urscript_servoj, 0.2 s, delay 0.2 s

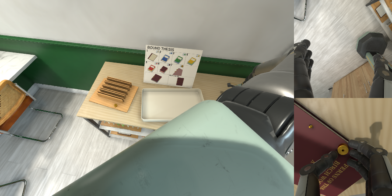R joints -31 93 -43 59 -18 33 136, 152 -806 837, 0 0 -100, 60 -80 0, 24, tips 0 -20 144, 23 19 146, 0 22 147, -23 15 145. L joints 137 11 120 106 39 35 -121, 389 578 1132, 0 0 -100, 0 -100 0, 126, tips 0 76 145, 23 -74 147, 0 -74 147, -23 -74 147. Torso joints 841. Base. Head -32 58. Camera 112 -38 1553, 45 -27 -85, -52 -85 0
servoj([-0.5407, 1.6301, -0.7556, 1.0306, -0.3223, 0.5683, 2.3670]) # right
rq_move(206) # right
set_thumb([0.000, -0.020, 0.144]) # right
set_index([0.023, 0.019, 0.146]) # right
set_middle([0.000, 0.022, 0.147]) # right
set_ring([-0.023, 0.015, 0.145]) # right
servoj([2.3985, 0.1954, 2.0956, 1.8510, 0.6738, 0.6023, -2.1075]) # left
rq_move(0) # left
set_thumb([0.000, 0.076, 0.145]) # left
set_index([0.023, -0.074, 0.147]) # left
set_middle([0.000, -0.074, 0.147]) # left
set_ring([-0.023, -0.074, 0.147]) # left
set_torso([0.841])
set_base([0.000, 0.000, 0.0000])
set_head([-0.5510, 1.0170])

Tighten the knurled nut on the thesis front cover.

servoj([-0.6488, 1.6194, -0.6226, 1.0051, -0.3504, 0.5799, 1.4757]) # right
rq_move(197) # right
set_thumb([0.000, -0.024, 0.145]) # right
set_index([0.023, 0.022, 0.146]) # right
set_middle([0.000, 0.023, 0.147]) # right
set_ring([-0.023, 0.022, 0.146]) # right
set_base([0.000, 0.000, -0.0002])
set_head([-0.5487, 1.0173])
